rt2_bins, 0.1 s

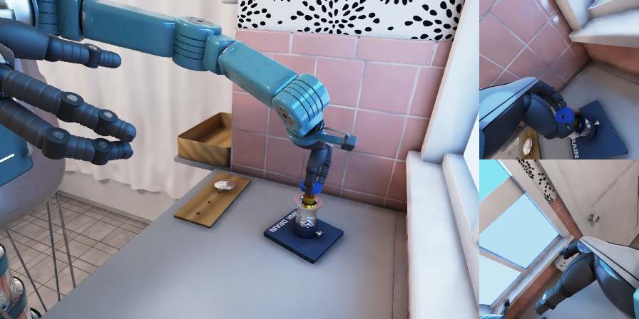R 476 -20 395, 57 75 -33, 67 -66 -34, 96, tips 15 -12 123, 21 106 124, 4 106 125. L 590 378 139, 0 2 -100, -5 -100 -2, 34, tips 15 -17 124, 24 -64 125, 6 -67 125. Base. Camera 695 -228 469, -38 82 -43, 90 43 3

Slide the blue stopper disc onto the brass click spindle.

0 128 128 128 128 128 128 0 128 128 128 128 128 128 128 128 128 128 128 125 128 128 128 204 128 128 128 128 128 128 128 128 128 128 128 128
